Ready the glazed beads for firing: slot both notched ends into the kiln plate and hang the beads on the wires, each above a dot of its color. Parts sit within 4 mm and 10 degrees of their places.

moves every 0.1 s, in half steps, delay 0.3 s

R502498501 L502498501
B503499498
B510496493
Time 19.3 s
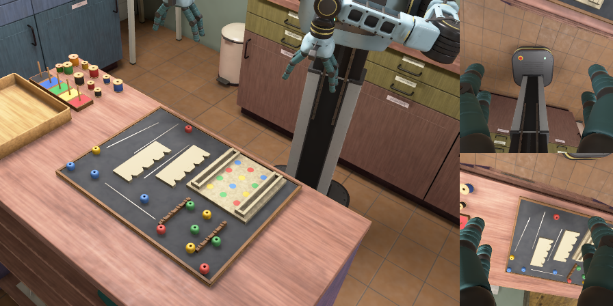C542 R472661560500600500593500464111t519434631i519566631m481566631r481434631e484630632 L566669519500600500407500536112t519566631i519434631m481434631r481566631e641629508

B520492487
B529487480
L496504495 B538483474
B545480469
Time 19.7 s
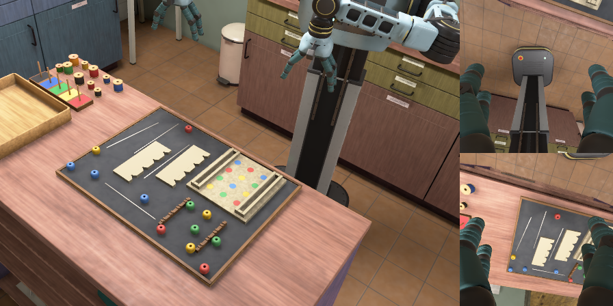C542 R470660561500600500592500462111t519434631i519566631m481566631r481434631e481630631 L562669518500600500408500538112t519566631i519434631m481434631r481566631e635629505

B550478466
B553476464
B554475463
B553476463
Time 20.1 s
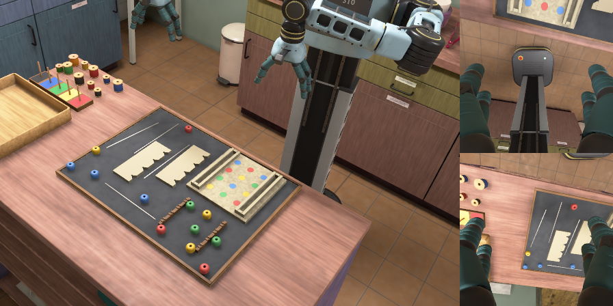C542 R453661559500600500589500455111t519434631i519566631m481566631r481434631e473630630 L543669509500600500411500545112t519566631i519434631m481434631r481566631e619629494

B550477465
B546480469
B540482473
B532486478
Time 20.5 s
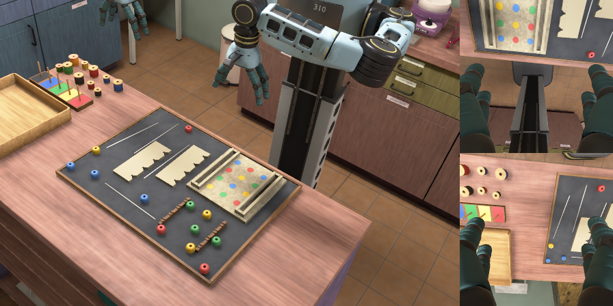C542 R428661559500600500583500445111t519434631i519566631m481566631r481434631e454630628 L511669500500600500417500555112t519566631i519434631m481434631r481566631e582629474

B523490484
B513495491
hold
hold
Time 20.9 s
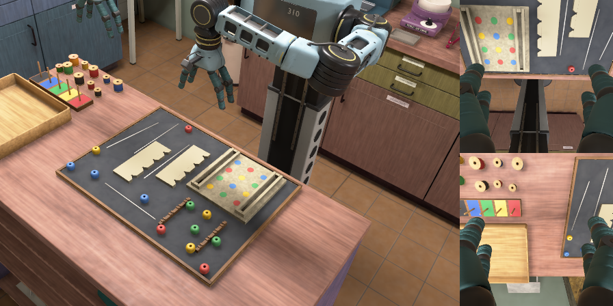C542 R413661561500600500580500439111t519434631i519566631m481566631r481434631e445630628 L492670496501600500420500561112t519566631i519434631m481434631r481566631e562629465

hold
R502500499
hold
hold
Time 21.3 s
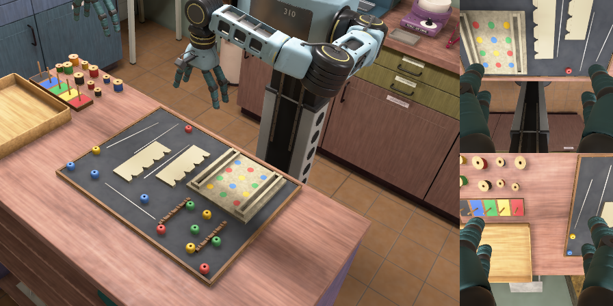C542 R414661562500600500579500439111t519434631i519566631m481566631r481434631e444630627 L492669496500600500421500561112t519566631i519434631m481434631r481566631e560629464

hold
hold
hold
R504506501e499504498 L504506501e496508501
